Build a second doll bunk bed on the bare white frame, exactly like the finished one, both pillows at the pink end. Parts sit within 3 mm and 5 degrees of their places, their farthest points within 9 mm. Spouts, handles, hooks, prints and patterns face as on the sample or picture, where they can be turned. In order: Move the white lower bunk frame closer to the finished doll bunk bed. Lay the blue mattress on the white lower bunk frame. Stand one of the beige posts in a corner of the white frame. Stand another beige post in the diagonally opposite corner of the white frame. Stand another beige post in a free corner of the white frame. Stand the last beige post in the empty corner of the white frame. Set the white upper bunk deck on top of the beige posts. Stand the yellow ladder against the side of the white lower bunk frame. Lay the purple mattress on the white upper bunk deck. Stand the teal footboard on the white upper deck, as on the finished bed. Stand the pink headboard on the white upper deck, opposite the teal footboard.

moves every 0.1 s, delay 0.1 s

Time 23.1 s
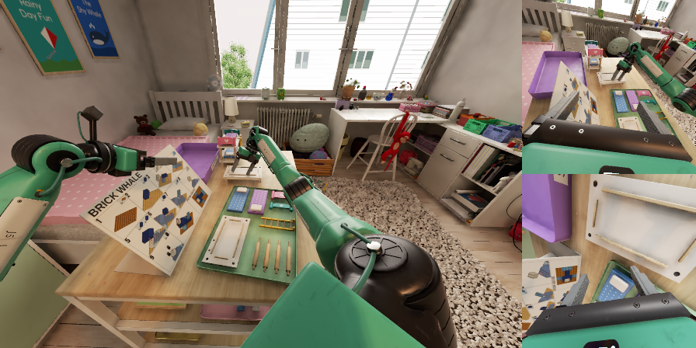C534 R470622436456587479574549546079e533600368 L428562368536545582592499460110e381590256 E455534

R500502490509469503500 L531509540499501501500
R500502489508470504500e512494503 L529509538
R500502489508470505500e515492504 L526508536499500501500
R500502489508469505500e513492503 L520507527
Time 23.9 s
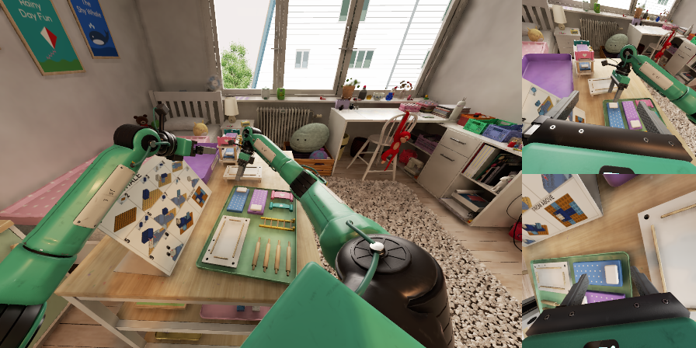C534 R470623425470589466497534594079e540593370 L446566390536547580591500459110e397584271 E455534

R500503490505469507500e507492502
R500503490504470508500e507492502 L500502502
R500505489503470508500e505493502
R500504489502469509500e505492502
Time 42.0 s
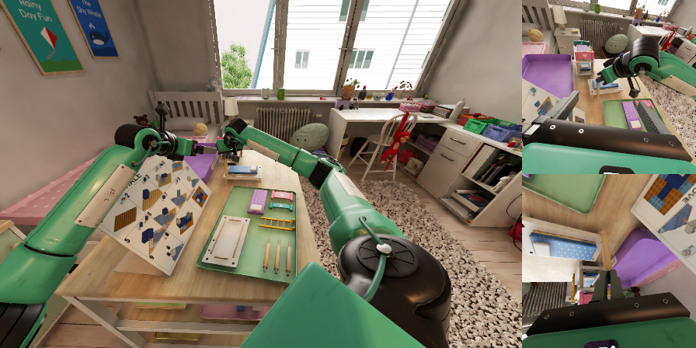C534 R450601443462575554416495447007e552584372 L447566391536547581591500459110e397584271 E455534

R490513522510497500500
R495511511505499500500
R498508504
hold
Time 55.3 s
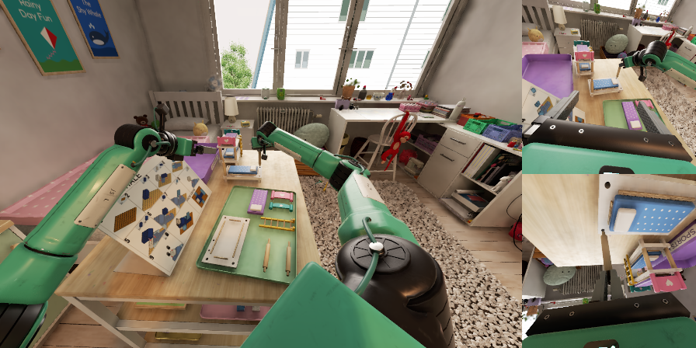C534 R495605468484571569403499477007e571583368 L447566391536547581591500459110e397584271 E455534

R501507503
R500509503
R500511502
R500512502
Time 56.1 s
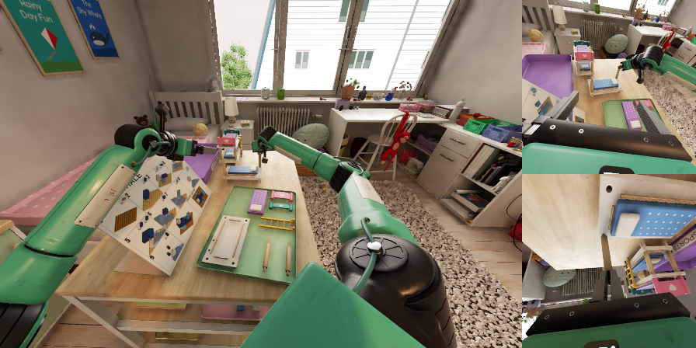C534 R496610469483570569403498478007e571585368 L447566391536547581591500459110e397584272 E455534

hold
hold
hold
R500506502
R500504502497500500515
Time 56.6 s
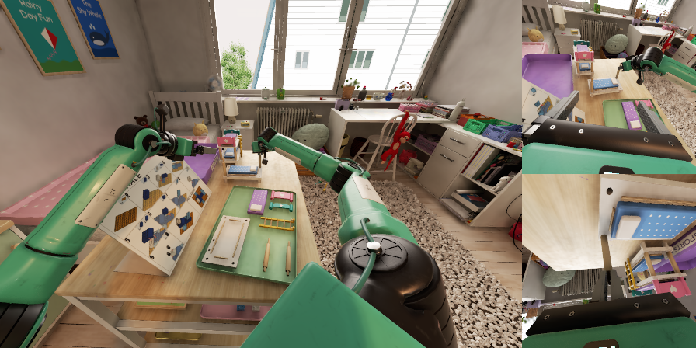C534 R496610469483570569403498478007e571585368 L447566391536547581591500459110e397584272 E455534

R500503502
hold
hold
hold
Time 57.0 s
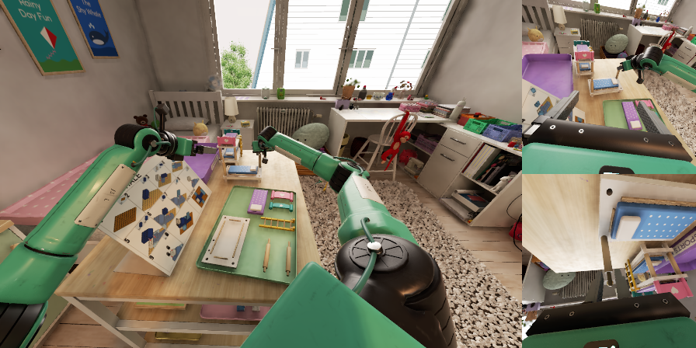C534 R496611468483572567403497478022e571585367 L447566391536547581591500459110e397584271 E455534

hold
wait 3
R501499499
R502496495
R503492489499500500500
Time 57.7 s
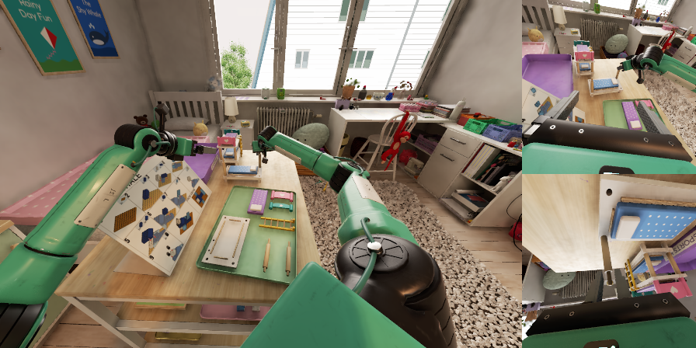C534 R496610467483572567403497478022e572584367 L447566391536547581591500459110e397584271 E455534

R504491481497501500500
R504495470492501501500
R504502461486502501500
R504510452480502502500
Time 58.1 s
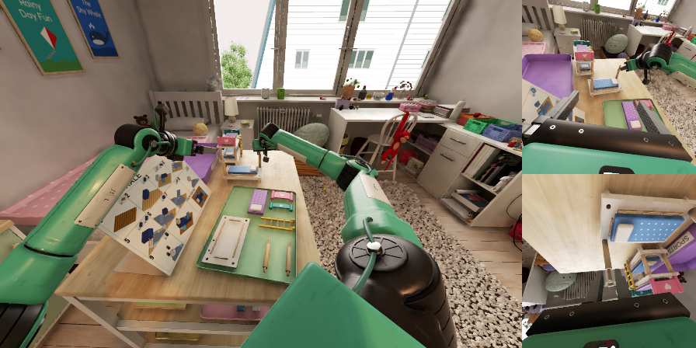C534 R497606457483577562402495479022e578581365 L447566391536547581591500459110e397584271 E455534

R504515446477503502500
R504517444476503501500
R503516444475503501500
R504516443475504501500
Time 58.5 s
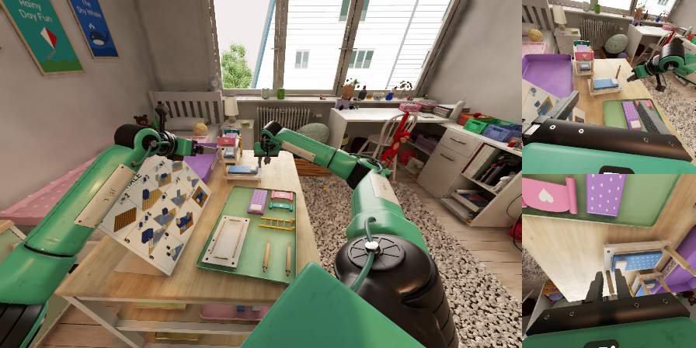C534 R499611433483592535402487486022e584579363 L447566391536547581591500459110e397584271 E455534

R504516442475504500500
R504516443475504500500
R504516443475504500500
R504515443475504499500
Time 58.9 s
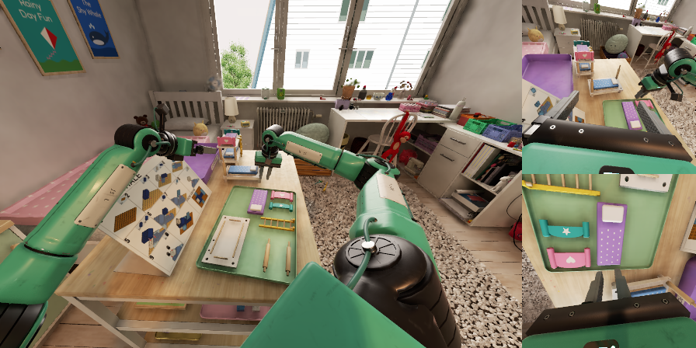C534 R501617408483599502401483497022e589578360 L447566391536547581591500459110e397584271 E455534

R504515443475504498500
R503515443475504498500
R504514443476504498500
R504514443476503497500
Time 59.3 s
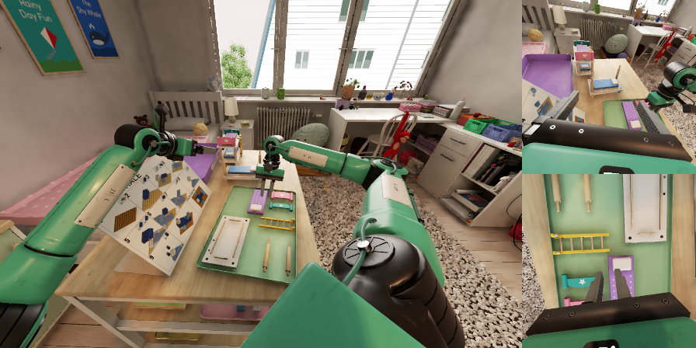C534 R502622383485594469401487508022e593577358 L447566391536547581591500459110e397584271 E455534

R504514444476503497500
R503513447477503497500
R503512452479503497500
R502510464483502498500
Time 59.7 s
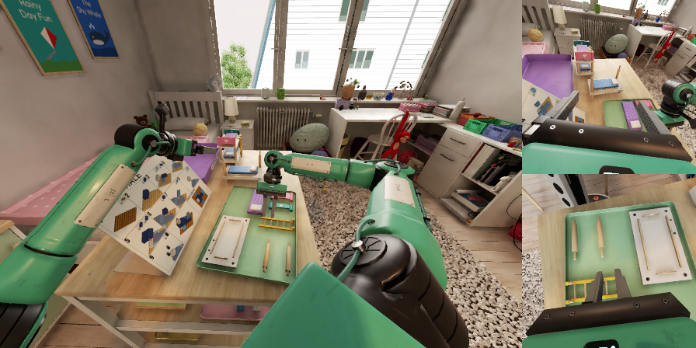C534 R504627359487579440401495515022e596577356 L447566391536547581591500459110e397584271 E455534

R502507477489501499500
R501504490494501499500
R500503498
R500502501
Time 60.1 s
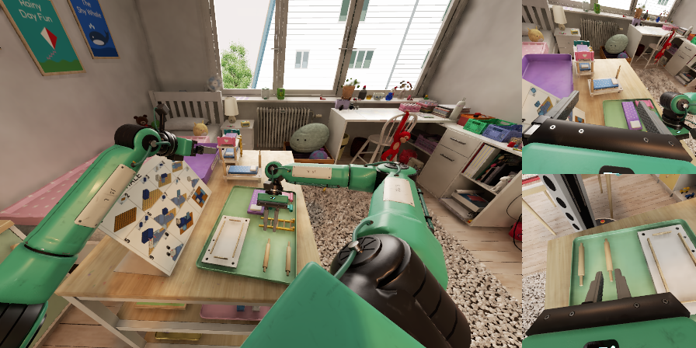C534 R505629350487570430402500517022e597578355 L446566391536547581591500459110e397584271 E455534

hold
hold
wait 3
R499506500
R499511498
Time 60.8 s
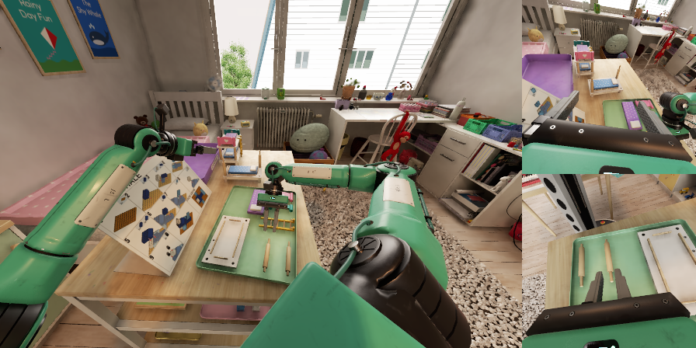C534 R504630350487570430402500517022e597578355 L447566391536547581591500459110e397584271 E455534

R499517496
R499521495
R499521496
R499518497
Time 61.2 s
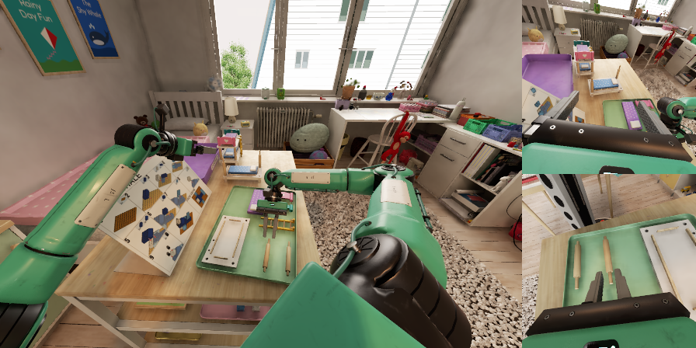C534 R504637348487570430402500517022e596581355 L447566391536547581591500459110e397584271 E455534

R500513499
R500510500
R500507500
hold
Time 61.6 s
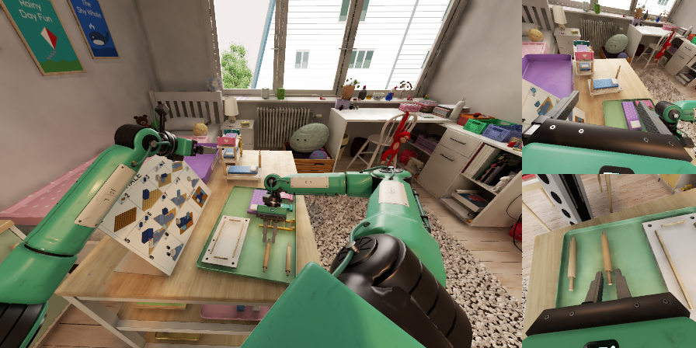C534 R504641347487570430402500518022e596582355 L447566391536547581591500459110e397584271 E455534

hold
R500502502500500500478
hold
hold
hold
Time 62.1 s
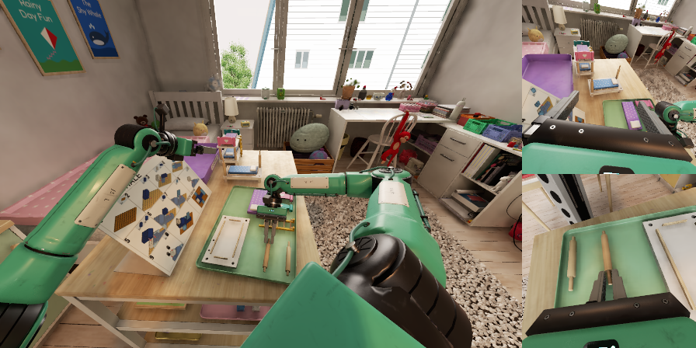C534 R504641347487570430402499517006e596582355 L447566391536547581591500459110e397584271 E455534

hold
hold
hold
R500498501
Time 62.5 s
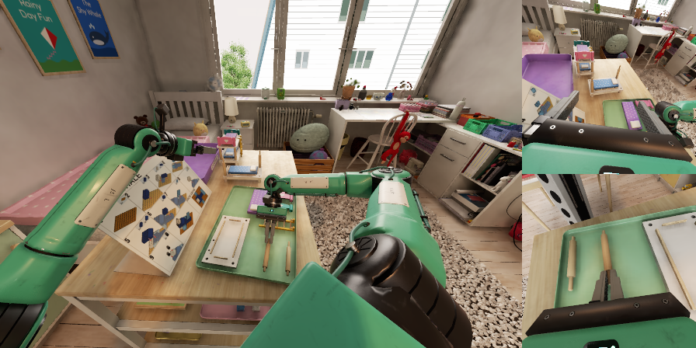C534 R504641347487570430402499518006e596582355 L447566391536547581591500459110e397584271 E455534

R500492502
R499482506504499500500
R498474512508499501500
R498468521513498502500
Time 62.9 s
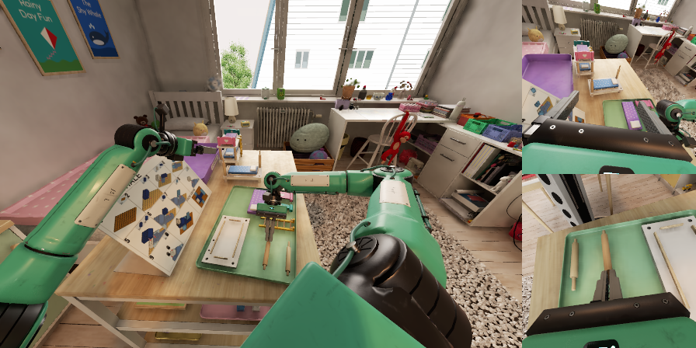C534 R504635348488573433401499517004e597579355 L447566391536547581591500459110e397584271 E455534

R497465529517498503500
R496464537521497504500
R496466542522496504500
R495470546522496503500
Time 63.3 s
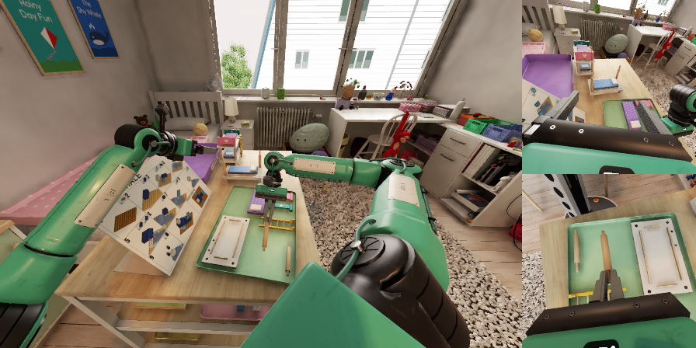C534 R502620361486588455401490511007e597574355 L446566391536547581591500459110e397584271 E455534

R495474549523497502500e494495505
R495478552523497502500
R494481554524496502500
R494484556524496501500
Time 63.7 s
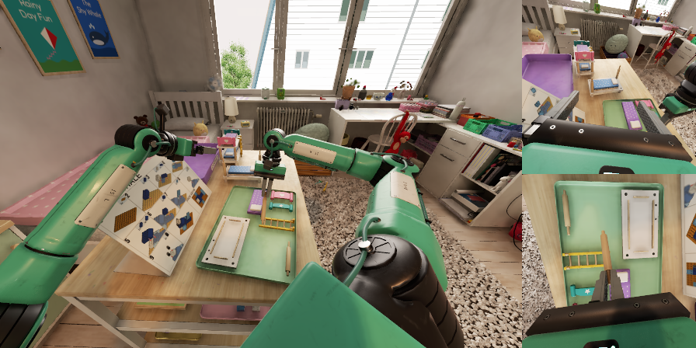C534 R500608382484598486401484502007e594574358 L447566391536547581591500459110e397584271 E455534

R494487557524496501500
R495491558524496500500
R494494559525496500500
R494497559525496499500
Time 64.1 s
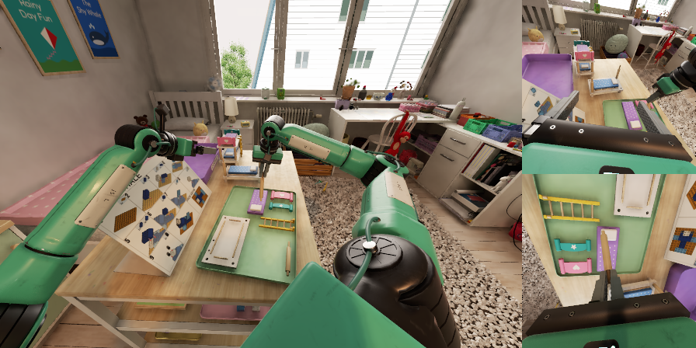C534 R498602406483596520402485490007e589575361 L447566391536547581591500459110e397584271 E455534

R494500559525496499500
R494503559524496499500
R495506557523496498500
R495509549521497498500
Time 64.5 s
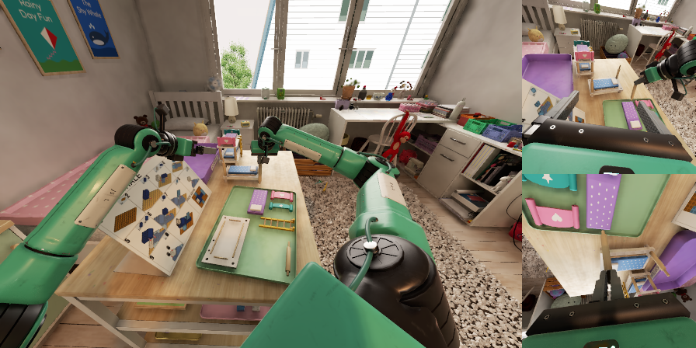C534 R496601431483584552402492481007e585578362 L447566391536547581591500459110e397584271 E455534

R496512539517498499500
R497512525510498499500
R498511512505499499500
R499508505
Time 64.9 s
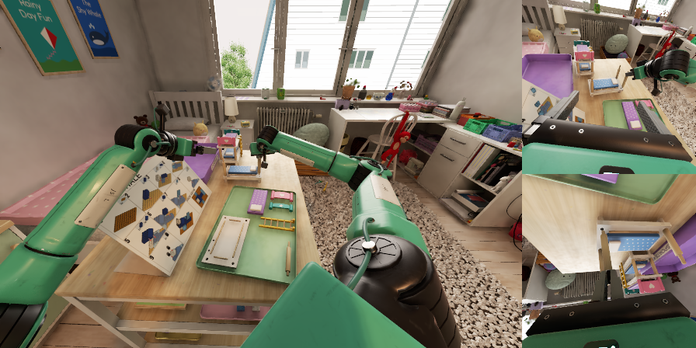C534 R494604445483572568403498477007e583581363 L447566391536547581591500459110e397584271 E455534

hold
hold
hold
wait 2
R500503501
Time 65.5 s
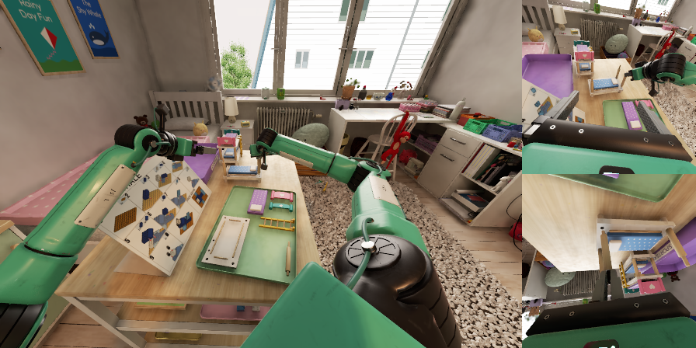C534 R494605446483571568403499477007e583581363 L447566391536547581591500459110e397584271 E455534

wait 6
R501503502
R501504501501500500500
R500505501
R500506501501500501500
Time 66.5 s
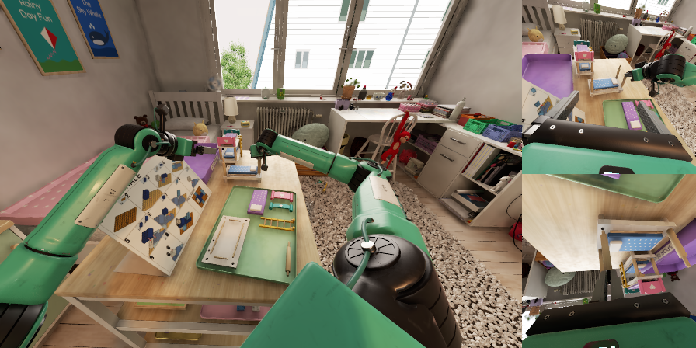C534 R494606445483570569403499477007e584581362 L447566391536547581591500459110e397584271 E455534

R500508501
R500510501
R500511502
R500512502
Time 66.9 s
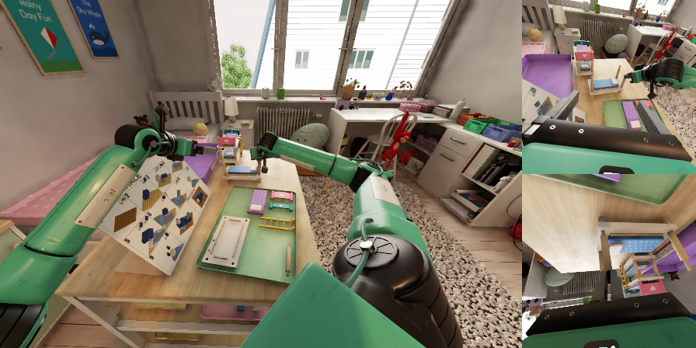C534 R495608446482569570403498477007e584582362 L447566391536547581591500459110e397584271 E455534

R500513502
R500515502
R499515502
R499513502
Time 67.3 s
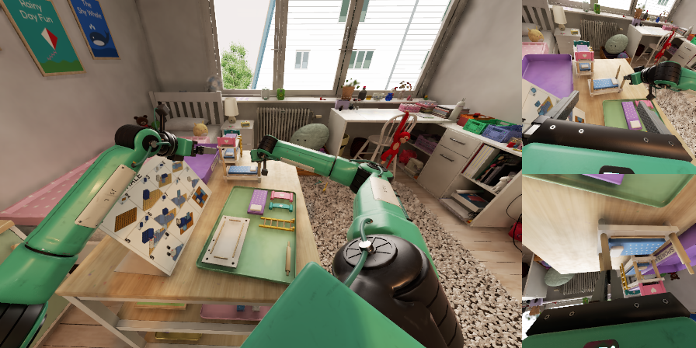C534 R495611446482569570403498477007e585583362 L447566391536547581591500459110e397584272 E455534

hold
hold
R499507502
R499504502499500500515
R499503502
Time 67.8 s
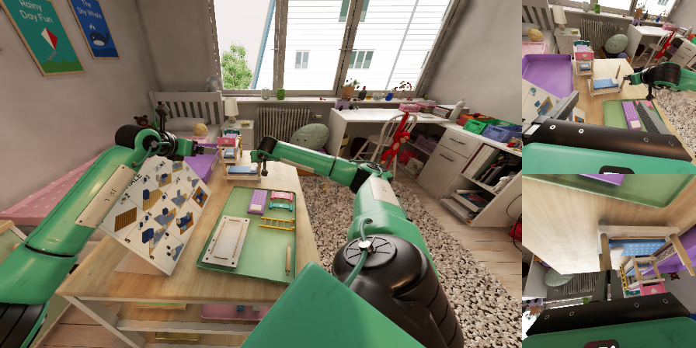C534 R495611446482569570403498477014e584583362 L447566391536547581591500459110e397584271 E455534

hold
R500501501500500500500
hold
hold
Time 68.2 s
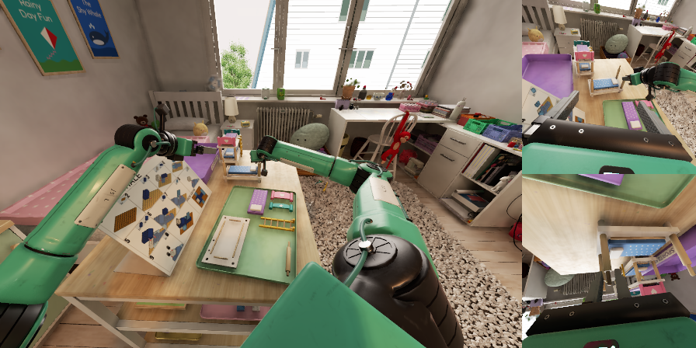C534 R494611446482569570403498477022e584583362 L447566391536547581591500459110e397584271 E455534

hold
R501499499
R502496495
R504492489499500500500
R505492482497500500500
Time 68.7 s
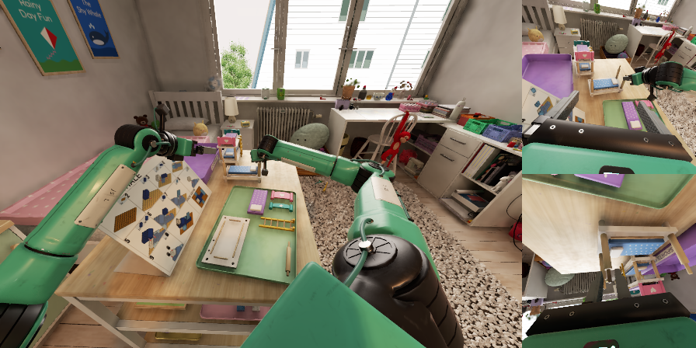C534 R496608441482570570403498477022e586581361 L447566391536547581591500459110e397584271 E455534

R508495473492501501500
R511502464487502501500
R513510456481503501500
R515516450477504502500
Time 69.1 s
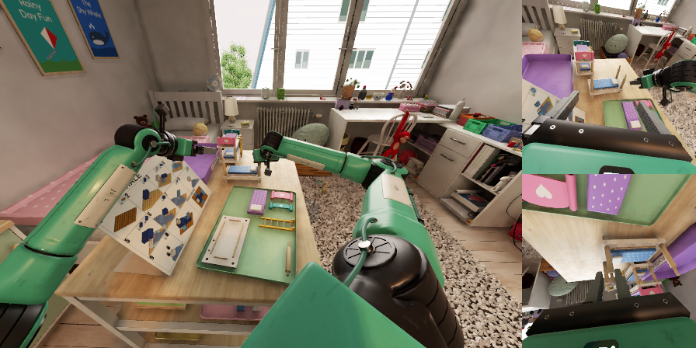C534 R500609424483583554402492482022e593576358 L447566391536547581591500459110e397584271 E455534

R516518447476505501500
R516517447476505501500
R515517447475505500500
R516517447475505500500
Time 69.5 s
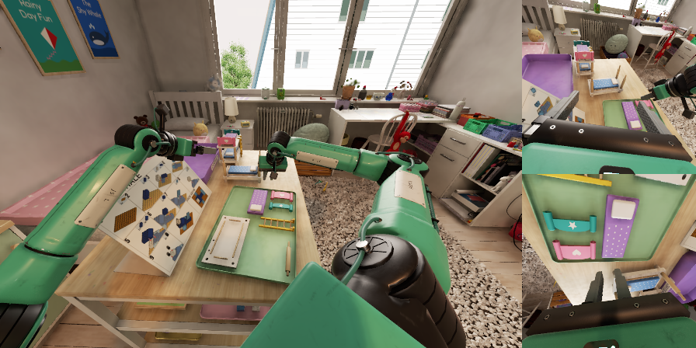C534 R507615401485596524401486493022e600569354 L446566391536547581591500459110e397584271 E455534

R516517447475505499500
R516517446475505499500
R516516446475505498500
R516516446475505498500
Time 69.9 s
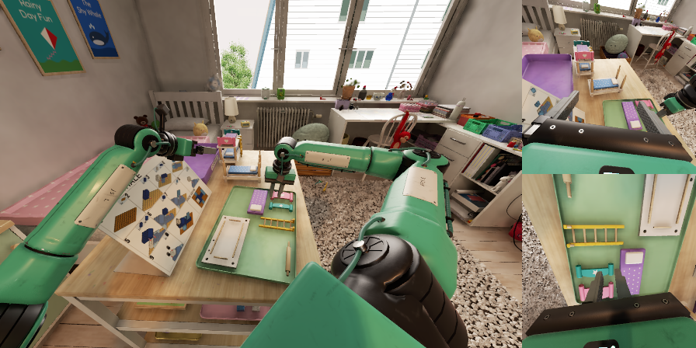C534 R514621377487599490401488505022e606563349 L446566391536547581591500459110e397584271 E455534

R515516447476505497500
R515516448476505497500
R515515451477505497500
R514513455479504497500
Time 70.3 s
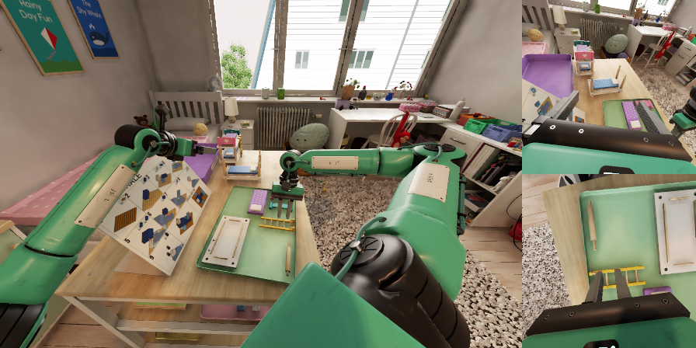C534 R520627355489590459401495515022e609557345 L446566391536547581591500459110e397584271 E455534

R511510466484503497500
R507508478489502498500
R503505491
hold
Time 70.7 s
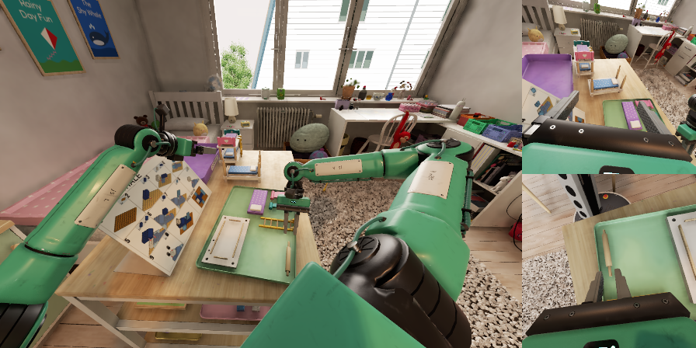C534 R523629347490585448402499517022e610555344 L446566391536547581591500459110e397584271 E455534

hold
hold
hold
hold
R500501501
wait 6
R500506501500500500495
R499511499
